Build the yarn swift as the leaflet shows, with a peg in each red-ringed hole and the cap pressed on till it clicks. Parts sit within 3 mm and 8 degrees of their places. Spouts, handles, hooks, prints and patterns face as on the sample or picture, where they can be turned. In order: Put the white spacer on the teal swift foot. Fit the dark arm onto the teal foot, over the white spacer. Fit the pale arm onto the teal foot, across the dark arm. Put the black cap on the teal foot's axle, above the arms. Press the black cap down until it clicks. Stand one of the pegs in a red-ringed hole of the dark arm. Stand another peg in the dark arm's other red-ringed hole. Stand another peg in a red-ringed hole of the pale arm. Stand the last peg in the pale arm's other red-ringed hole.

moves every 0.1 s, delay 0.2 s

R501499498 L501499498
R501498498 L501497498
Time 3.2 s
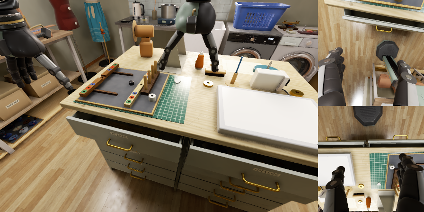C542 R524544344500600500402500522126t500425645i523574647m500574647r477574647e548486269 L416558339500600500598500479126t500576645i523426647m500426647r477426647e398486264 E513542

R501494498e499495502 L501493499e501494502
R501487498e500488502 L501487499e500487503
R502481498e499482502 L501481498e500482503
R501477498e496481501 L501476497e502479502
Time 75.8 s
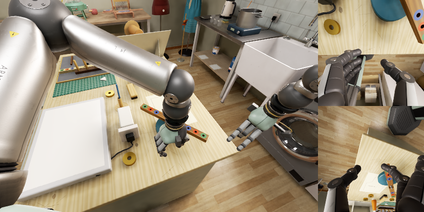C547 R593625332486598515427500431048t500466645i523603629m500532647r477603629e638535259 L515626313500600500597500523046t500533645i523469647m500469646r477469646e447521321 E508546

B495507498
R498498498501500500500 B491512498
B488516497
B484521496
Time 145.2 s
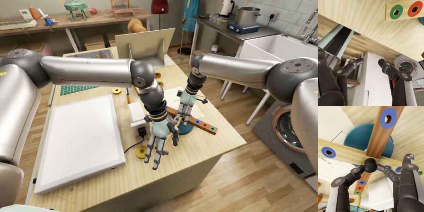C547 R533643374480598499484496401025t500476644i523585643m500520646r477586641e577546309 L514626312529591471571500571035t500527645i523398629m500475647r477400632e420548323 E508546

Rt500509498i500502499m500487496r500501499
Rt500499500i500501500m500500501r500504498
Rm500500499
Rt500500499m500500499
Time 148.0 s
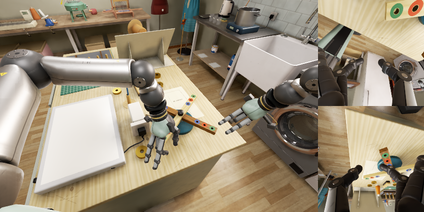C547 R593626349477592532419500441041t500470645i523602630m500529647r477599632e639542261 L514626313529591471571500571035t500527645i523398629m500475647r477400632e419548323 E508546

R499498500500500500500
hold
R498499499
B498503499
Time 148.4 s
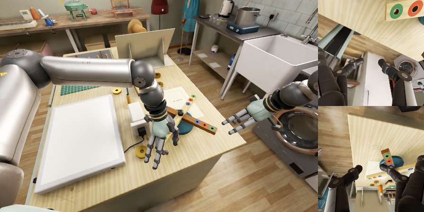C547 R595625348477592533418500443041t500470645i523602629m500529647r477599632e641543258 L514626313529591471571500571035t500527645i523398629m500475647r477400632e419548323 E508546

B494507499
B490512498
B487517497
B483523495
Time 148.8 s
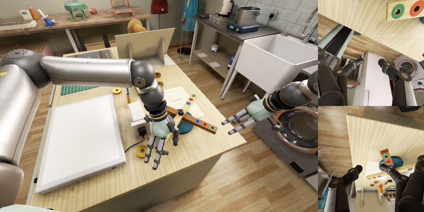C547 R594626348476592533418499443041t500470645i523602629m500529647r477599632e640543257 L514626312529591471571500571035t500527645i523398629m500475647r477400632e419548323 E508546

B480528494
B477531494
R499499499 B473535493
B470539492
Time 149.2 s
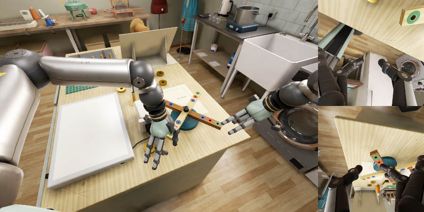C547 R594625348477592533418500443041t500470645i523602629m500529647r477599632e642543259 L514626313529591471571500571035t500527645i523398629m500475647r477400632e420548324 E508546

B468543491
B465547491
B464549491
B462551490
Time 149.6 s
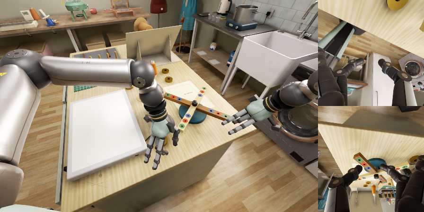C547 R594625348477592533418499443041t500470645i523602629m500529647r477599632e642543259 L514626312529591471571500571035t500527645i523398629m500475647r477400632e420548324 E508546

B460554489
B458556489
B457557488
B457558488
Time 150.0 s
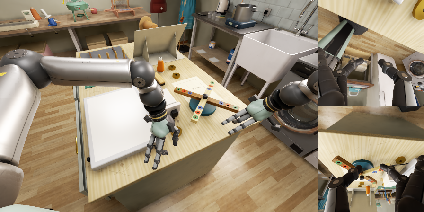C547 R595625348477592533418500443041t500470645i523602629m500529647r477599632e644543260 L514626313529591471571500571035t500527645i523398629m500475647r477400632e422548325 E508546

B457558488
B457558489
B457558489
B458557489
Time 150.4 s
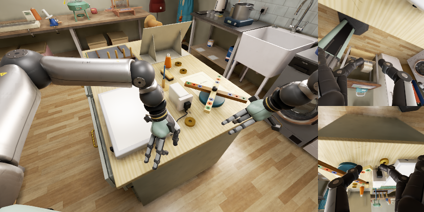C547 R595625348477592533418500443041t500470645i523602629m500529647r477599632e644543261 L514626313529591471571499571035t500527645i523398629m500475647r477400632e422548325 E508546

B459554489
B460553489
B462551490
B464548490
